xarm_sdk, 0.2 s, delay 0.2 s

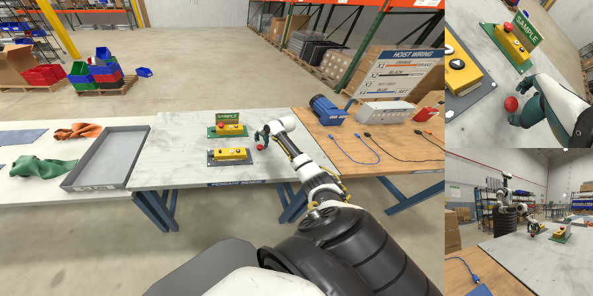R 495 -555 51, -1 0 -100, 99 -11 -1, 57, tips 15 11 124, 23 83 126, 6 83 125, -10 40 66, -21 39 59. Base. Head -30 45. Camera 63 -47 648, 61 -35 -71, -50 -87 0
arm.set_servo_cartesian([494.8, -554.9, 51.1, -179.7, -0.1, 83.8])
arm.set_gripper_position(503)
arm.move_thumb(15.3, 11.0, 124.3)
arm.move_index(23.3, 82.6, 125.5)
arm.move_middle(6.2, 83.1, 125.4)
arm.move_ring(-9.8, 40.2, 65.9)
arm.move_little(-21.2, 38.7, 59.2)
base.move(0.0, 0.0, 0.0)
head.move(-30.0, 45.0)

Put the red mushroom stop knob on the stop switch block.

arm.set_servo_cartesian([494.4, -554.9, 26.5, -179.7, 0.0, 83.9])
arm.set_gripper_position(446)
arm.move_thumb(15.3, 13.0, 124.3)
arm.move_index(23.8, 80.3, 125.5)
arm.move_middle(6.2, 79.9, 125.3)
arm.move_ring(-9.8, 40.1, 66.6)
arm.move_little(-21.0, 38.6, 59.3)
base.move(0.1, 0.1, 0.0)
head.move(-29.9, 45.1)
